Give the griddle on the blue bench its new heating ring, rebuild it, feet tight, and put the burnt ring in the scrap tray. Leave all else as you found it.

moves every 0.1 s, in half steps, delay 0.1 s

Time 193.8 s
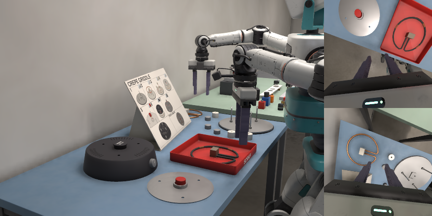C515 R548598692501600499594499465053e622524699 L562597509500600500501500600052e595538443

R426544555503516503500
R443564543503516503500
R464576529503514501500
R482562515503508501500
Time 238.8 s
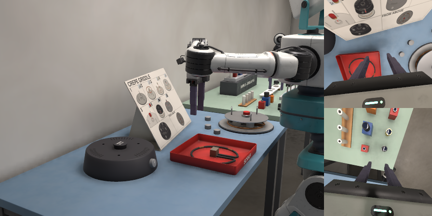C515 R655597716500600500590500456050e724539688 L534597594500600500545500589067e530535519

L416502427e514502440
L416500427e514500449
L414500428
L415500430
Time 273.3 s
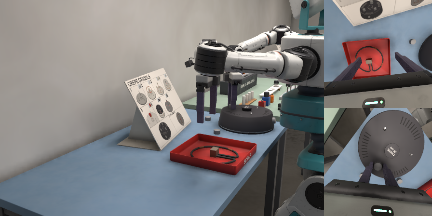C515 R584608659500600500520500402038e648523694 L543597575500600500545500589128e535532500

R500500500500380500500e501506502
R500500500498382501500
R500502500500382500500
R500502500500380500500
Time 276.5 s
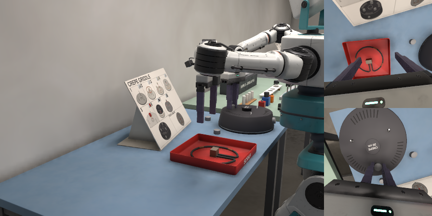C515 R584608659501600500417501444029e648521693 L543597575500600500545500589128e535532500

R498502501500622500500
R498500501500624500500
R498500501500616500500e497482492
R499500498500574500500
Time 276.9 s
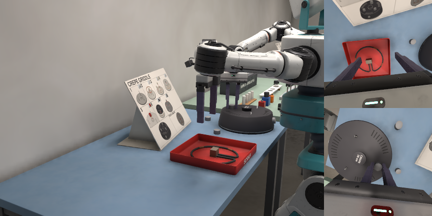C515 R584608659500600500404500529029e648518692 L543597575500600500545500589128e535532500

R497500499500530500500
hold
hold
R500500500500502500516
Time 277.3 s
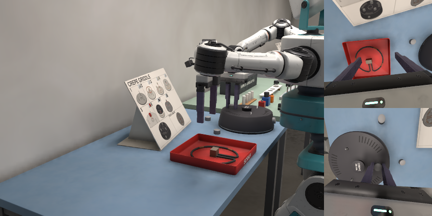C515 R584608659500600500418500558029e647516691 L543597575500600500545500589128e535532500

hold
hold
hold
hold
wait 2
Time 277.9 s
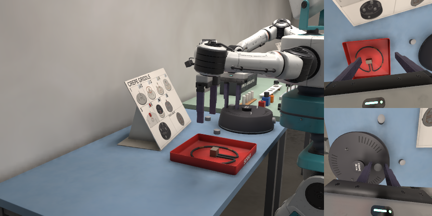C515 R584608659500600500419500558045e647516691 L543597575500600500545500589128e535532500

hold
R500476500 L490484478
R497454497500494500500 L480474454
R486452477500456500500 L479494444
R474466456500414500500 L480520448
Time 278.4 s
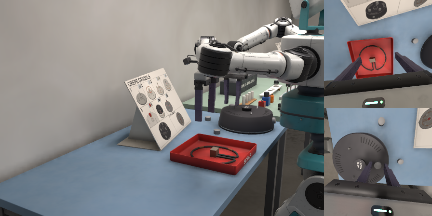C515 R584602658500600500416500554045e648514691 L541593569500600500545500589128e537532495

R466482444500396500500 L485522469
R462492437500394500500 L494508489
R461498435500394500500
R461500435500392500500e446512466
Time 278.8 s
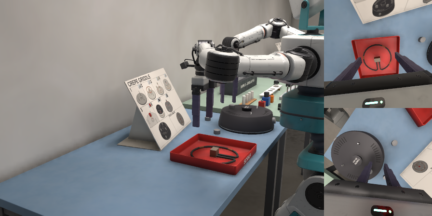C515 R576598645500600500402500480045e639515686 L538597563501600500545500589128e541534488

R460500438498392501500e447512463
R459500436498392501500
R461504435500394500500
R462510439501394502500
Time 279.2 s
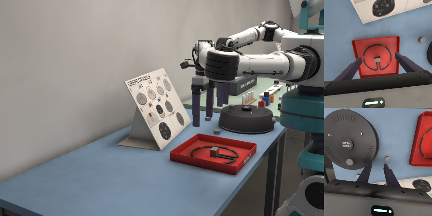C515 R568598631501600500448501415045e627518678 L538597563500600500545500589128e541534488

R471528451499392503500
R478550465498392501500
R487566481498394501500
R496570493498398501500
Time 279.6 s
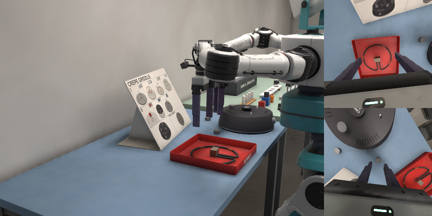C515 R562606622501600500525500403045e618525670 L538597563500600500545500589128e541534488

R500564500501424502500
R500552500501454502500
R502530499500478500500
hold
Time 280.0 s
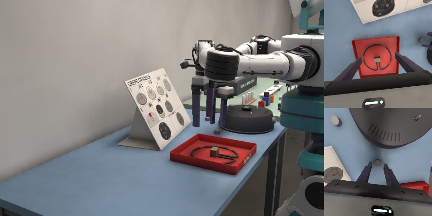C515 R561619621500600500568500427045e617534669 L538597563500600500545500589128e541534488

R500500500
hold
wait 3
R500520500
R501538502
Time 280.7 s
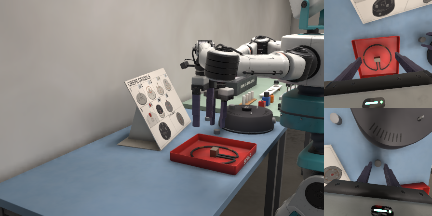C515 R561619621500600500569500427045e617535669 L538597563500600500545500589128e541534488

R501538502
R499526503501500502460
R500514500498500501460
R500506500498500501460
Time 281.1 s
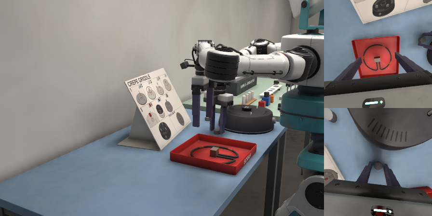C515 R562626622500600500569500427045e616539669 L538597563500600500545500589128e541534488

R498502501
R500502500500500500471
hold
hold
hold
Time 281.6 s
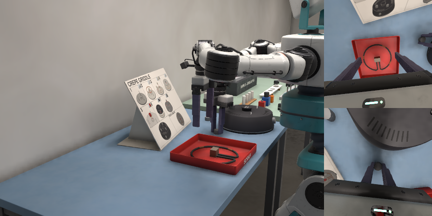C515 R561627622500600500569500427029e616539669 L538597563500600500545500589128e541534488

hold
R500468500500468500500
R500434500500432500500
R500414500500408500500
R502412499502392499500
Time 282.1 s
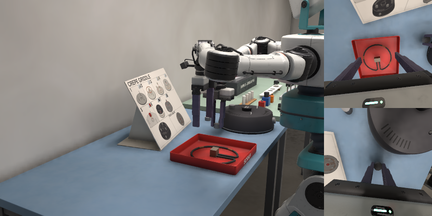C515 R561618622500600500589500454029e617536670 L538597563501600500545500589128e541534488

R511412502502386499500
R525420506499386498500
R549446513499386498500e532472531
R570472520500384500500
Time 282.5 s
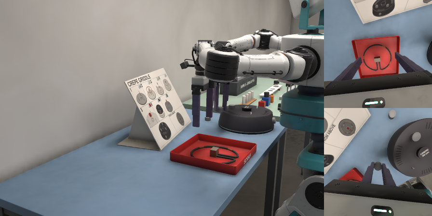C515 R565600623499600500593501536029e620528673 L538597563501600500545500589128e541534488

R584490524500384500500
R586498523501386497500
R588502523501386497500
R588504523501384497500
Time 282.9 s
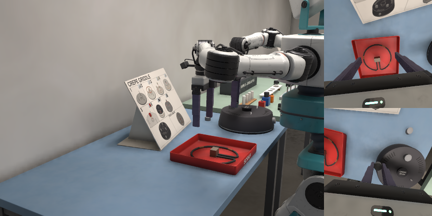C515 R583598628499600500533500595029e631527684 L538597563501600500545500589128e541534488

R586510523501384497500e558512539
R579518522501394497500e553512533
R549526513501434497500
R516530503499476498500
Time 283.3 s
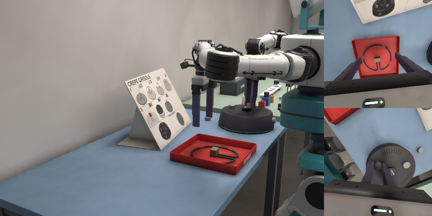C515 R600600632499600500455500589029e644529693 L538597563501600500545500589128e541534488

R500522500
hold
R500500500
hold
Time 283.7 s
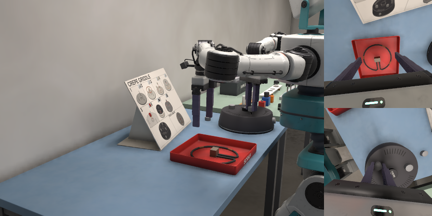C515 R601604633500600500451500587029e645532694 L538597563501600500545500589128e541534488

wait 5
R501502502
R501504502
R501510502
R500514500
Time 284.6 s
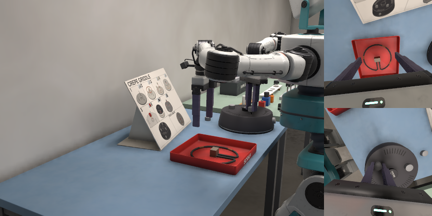C515 R601604633500600500451500587029e645532694 L538597563500600500545500589128e541534488

R500516500
R500514500
hold
hold
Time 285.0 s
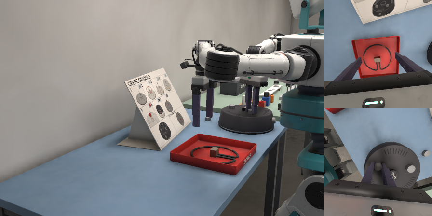C515 R601607633500600500451500587029e645534694 L538597563500600500545500589128e541534488

hold
R500504500500550500500
R500504500500600500500
R500504500500618500500e500496500
R500504500500620500500
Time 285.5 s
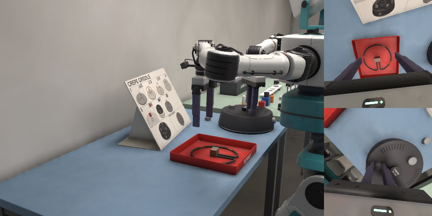C515 R601607633500600500485500599029e645534694 L538597563500600500545500589128e541534488

R500504500500620500500
R500504500500622500500
R500504500500622500500e500494500
R499504498500620500500
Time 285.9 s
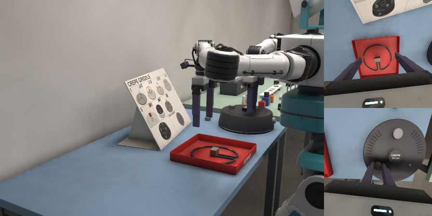C515 R601607633500600500568500574029e645533694 L538597563500600500545500589128e541534488

R499504498500620500500
R499504498500622500500
R499504498500622500500e500494500
R497504499500620500500
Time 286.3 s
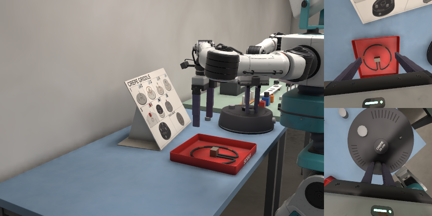C515 R601607633500600500600500493029e645533694 L538597563500600500545500589128e541534488

R497504499500620500500
R497504499500620500500
R497504499500622500500
R497504499501622502500e500494500
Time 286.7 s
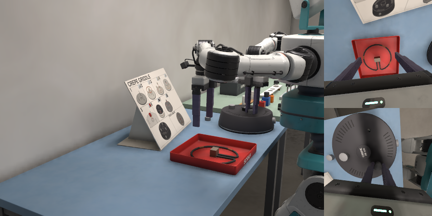C515 R601607633501600500557500418029e645532693 L538597563500600500545500589128e541534488

R497504499501620502500
R497504499501620502500
R497504499501622502500
R498504501500622500500e499492498
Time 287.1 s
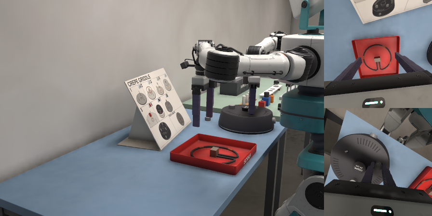C515 R601607633500600500471500404029e645531693 L538597563500600500545500589128e541534488

R498504501500620500500
R498504501500620500500
R498504501500622500500
R498504501500614500510
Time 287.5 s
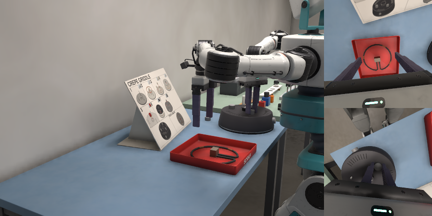C515 R601607633500600500407500463029e645530693 L538597563500600500545500589128e541534488

R498504501500572500500
hold
hold
hold
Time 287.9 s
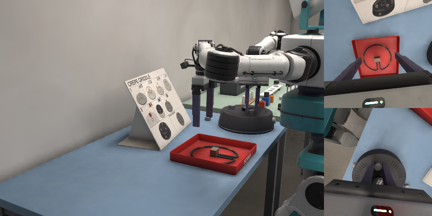C515 R601607633500600500401500516032e645530693 L538597563500600500545500589128e541534488

hold
hold
hold
R500500500500450500500e497496497
R500500500500400500500
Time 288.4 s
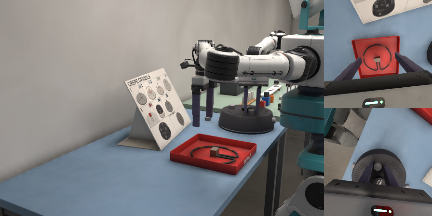C515 R601608633500600500401500516039e645530693 L538597563500600500545500589128e541534488

R500500500500384500500
R500500500500382500500
R500498500500380500500
R500500500500380500500e500498500
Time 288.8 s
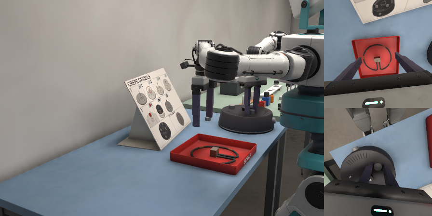C515 R601608633500600500420500440039e645530693 L538597563501600500545500589128e541534488

R500500500500380500500
R500500500500380500500
R500500500500380500500
R500500500498382501500
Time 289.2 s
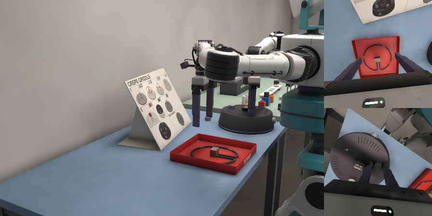C515 R601607633500600500498500400039e644531693 L538597563500600500545500589128e541534488

R500500500498382501500e502498499
R500500500500380500500
R500500500500380500500
R500502500500380500500
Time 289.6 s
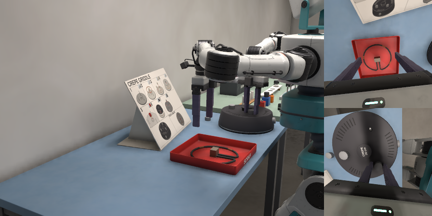C515 R601607633500600500577500436039e645531693 L538597563500600500545500589128e541534488

R500500500500380500500
R500500500500382500500
R500500500500382500500e500500500
R500500500500380500500
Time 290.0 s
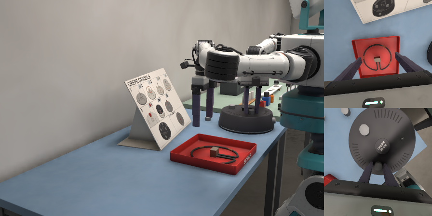C515 R601608633500600500598500520039e645533694 L538597563500600500545500589128e541534488

R500500500500380500500
R500500500500380500500
R501500502500382500500e499498498
R500500500500382500500
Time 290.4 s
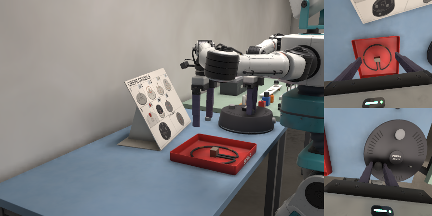C515 R601608633500600500545500589039e645534694 L538597563501600500545500589128e541534488

R500500500500380500500
R500500500502388499461
R500500500502432499500
R500500500500478500500
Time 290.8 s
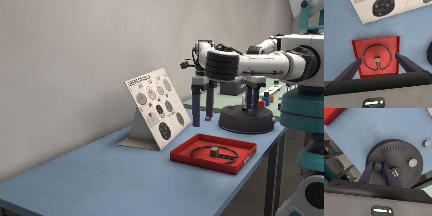C515 R601608633500600500461500592039e645534694 L538597563500600500545500589128e541534488

hold
hold
hold
hold
R500500500500550500500
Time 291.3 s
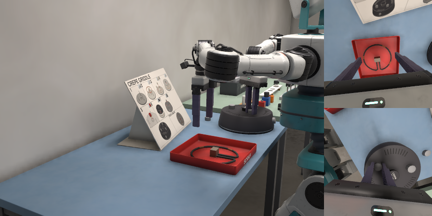C515 R601608633500600500452500588029e645534694 L538597563500600500545500589128e541534488

R500500500500600500500e499490498
R500500500500618500500
R500500500500618500500
R500500500500618500500
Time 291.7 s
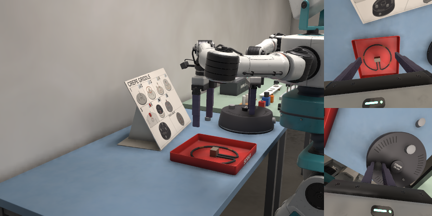C515 R601608633500600500520500598029e645533694 L538597563500600500545500589128e541534488

R500500500500620500500
R499500498500620500500
R499500498500620500500e500492500
R499500498500620500500
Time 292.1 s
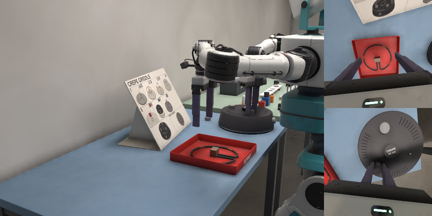C515 R601608633500600500589500546029e645534694 L538597563500600500545500589128e541534488

R499500498500620500500
R499500498500620500500
R499500498500618500500
R497500499500618500500e497492497
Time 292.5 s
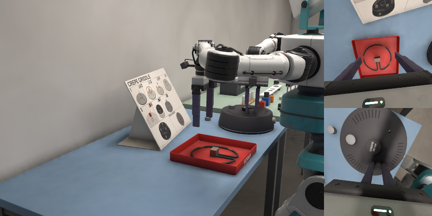C515 R601608633500600500591500459029e645533694 L538597563500600500545500589128e541534488

R497500499500620500500
R497500499500620500500
R497500499500620500500
R497500499500620500500e497494497
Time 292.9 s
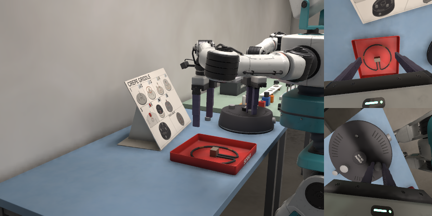C515 R601608633500600500525500403029e645532694 L538597563500600500545500589128e541534488

R497500499500620500500
R497500499500620500500
R498500501500620500500
R498500501500620500500e496490495
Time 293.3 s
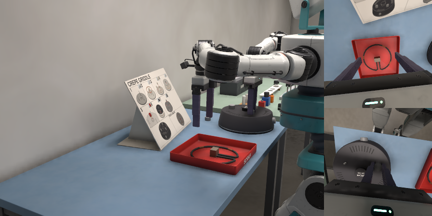C515 R601608633500600500439500420029e645531693 L538597563500600500545500589128e541534488

R498500501500620500500
R498500501500620500500
R498500501500610500510
R498500501500570500500
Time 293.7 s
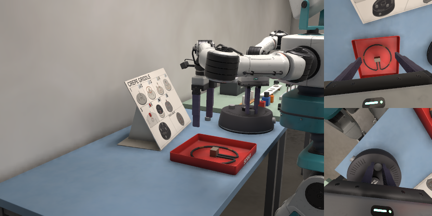C515 R601608633500600500400500497029e645530693 L538597563500600500545500589128e541534488

hold
hold
hold
hold
R500500500499450498500
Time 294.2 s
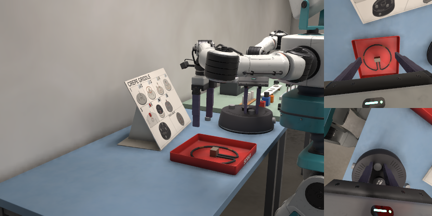C515 R601608633500600500402500517039e645530693 L538597563500600500545500589128e541534488

R500500500500400500500e500500500
R500500500500382500500
R502500499500382500500
R500502500500380500500
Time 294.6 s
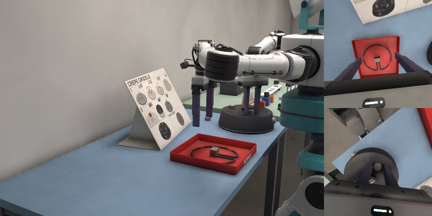C515 R601608633500600500408500460039e645530693 L538597563500600500545500589128e541534488

R500500500500380500500
R500500500500380500500e500500500
R500500500500380500500
R500500500500380500500
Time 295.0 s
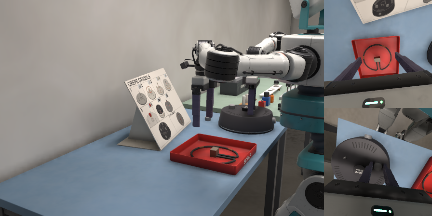C515 R601608633500600500474500403039e645531693 L538597563501600500545500589128e541534488

R500500500500382500500
R500500500500382500500e503500503
R500500500500380500500
R500500500500380500500
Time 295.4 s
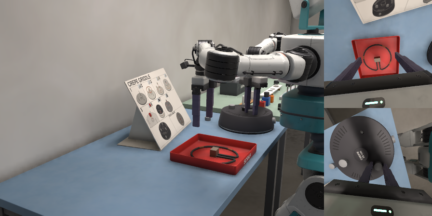C515 R601608633500600500559500419039e645532693 L538597563500600500545500589128e541534488

R500500500500380500500
R500500500499382498500e501502502
R500500500499382498500
R500500500500380500500
